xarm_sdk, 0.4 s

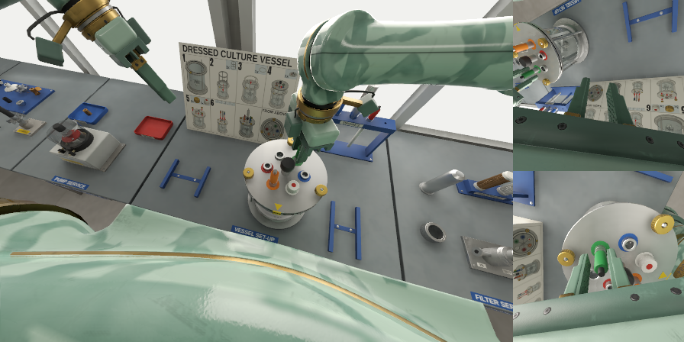R 367 -22 1055, -1 -1 -100, -89 -46 1, 26. L 374 281 1144, 0 -42 -91, 50 79 -36, 26. Base. Head 15 62. Camera 119 17 1384, 46 12 -88, 25 -97 0
right.set_servo_cartesian([366.7, -22.2, 1054.7, 179.5, -0.3, -62.7])
right.set_gripper_position(202)
left.set_servo_cartesian([374.1, 281.0, 1144.0, -158.3, 11.9, 152.1])
left.set_gripper_position(201)
base.move(0.0, 0.0, 0.0)
head.move(14.6, 61.6)

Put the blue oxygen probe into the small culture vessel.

right.set_servo_cartesian([365.4, -22.9, 1056.8, 179.6, -0.2, -62.7])
left.set_servo_cartesian([373.7, 280.5, 1144.4, -158.4, 11.9, 152.1])
base.move(-0.1, -0.2, 0.0)
head.move(14.5, 61.5)
